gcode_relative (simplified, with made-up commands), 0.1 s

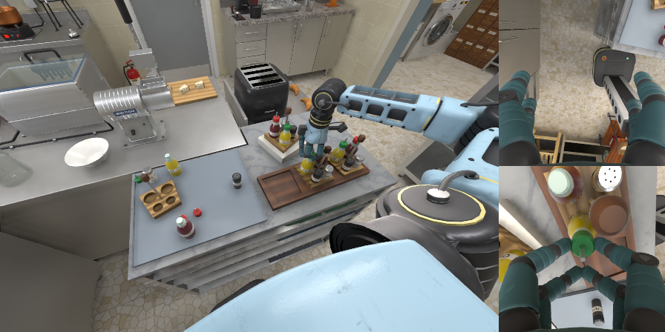R 388 -426 134, 0 0 -100, -89 46 0, 21, tips 18 -17 130, 19 19 131, -19 6 127, -19 -6 127. L 357 359 356, 0 0 -100, 0 -100 0, 112, tips 19 66 131, 19 -66 131, -19 -66 131, -19 66 131. Base. Head -30 52. Camera 117 -38 612, 53 -31 -79, -50 -87 0

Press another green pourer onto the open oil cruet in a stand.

T1 G91 G1 X0.0 Y0.0 Z-1.0 A0.0 B0.0 C0.0 S3.8
T1 M100 (thumb) 0.0 11.0 -14.0
T1 M100 (index) 0.0 -10.1 -24.0
T1 M100 (middle) 0.0 -11.3 -22.1
T1 M100 (ring) 0.0 11.2 -22.1
